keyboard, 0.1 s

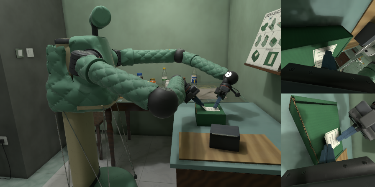R 355 360 1150, 69 71 -15, 69 -71 -15, 0. L 434 370 1134, -56 75 -35, -19 -53 -83, 0. Base. Camera 463, -1 23 97, 100 6 0

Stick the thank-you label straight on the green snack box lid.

R> x1 L> a12 r2 w3
